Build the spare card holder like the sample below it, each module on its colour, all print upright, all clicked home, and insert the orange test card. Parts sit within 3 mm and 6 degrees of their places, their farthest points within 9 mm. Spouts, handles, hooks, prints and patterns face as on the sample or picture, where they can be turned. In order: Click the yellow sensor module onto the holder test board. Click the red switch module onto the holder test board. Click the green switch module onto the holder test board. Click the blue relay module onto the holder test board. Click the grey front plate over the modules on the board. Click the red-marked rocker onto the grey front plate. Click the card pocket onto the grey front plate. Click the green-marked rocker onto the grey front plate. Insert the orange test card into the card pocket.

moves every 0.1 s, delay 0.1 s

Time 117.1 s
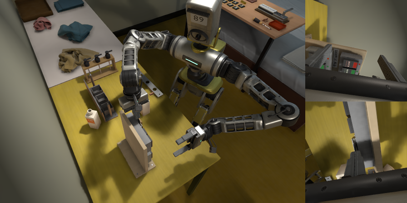C552 R482683369507599488415500447000e478639446 L524695336415499448501400501110e637669363

R500513500
R500512500
hold
hold
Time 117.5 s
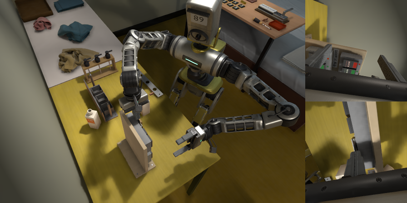C552 R482684369507599488415499447000e477639447 L524695336415499448501400501110e637669363

R500508499
R500505500
R500503500
R500501500
R500500500
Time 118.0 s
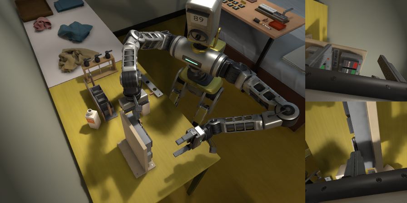C552 R482684369507599488415500447000e478639447 L524696336415499448501400501110e637669363

hold
hold
R500500500500500500510
hold
hold
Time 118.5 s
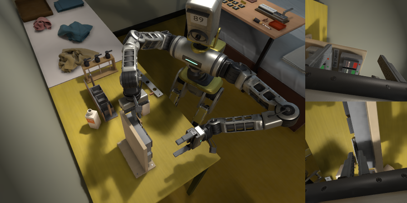C552 R482684369507599489415500447010e478639446 L524695336415499448501400501110e637669363

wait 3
R500491500
R501481502
R505474508499500500500
R509472514499500501540
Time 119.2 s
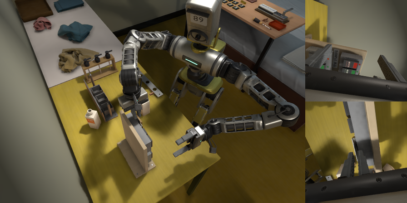C552 R482680369507599489415500448010e479638446 L524695336415499448501400501110e637669363

R512473518499500501540
R514475519499500501540
R513477516499500500540
R512480511500500499540
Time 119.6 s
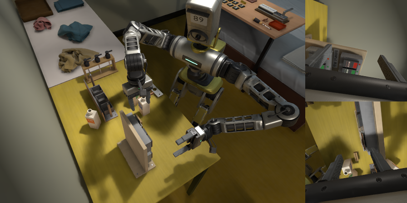C552 R488667377506599487415498447082e478629455 L524695336415499448501400501110e637669363

R509484508502500499520
R507488506502499499500e508493501
R503493504
hold
